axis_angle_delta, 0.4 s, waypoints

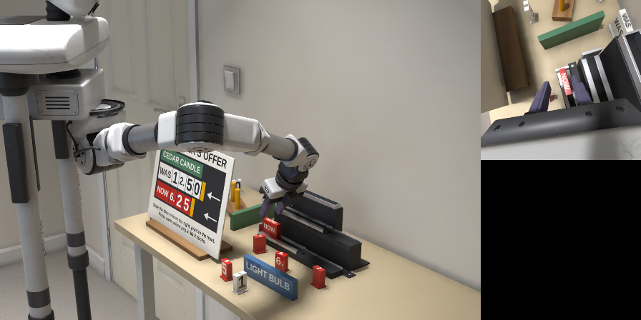R 648 132 95, -31 44 -84, 82 57 -1, 41. Base. Camera 617 -1460 753, -3 95 -31, 100 3 0

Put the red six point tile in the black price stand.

position: 0.9 -5.0 0.3; rotation: -0.27 -0.12 -0.95 25.6; gripper: 5.8
base: 0.0 0.0 0.0
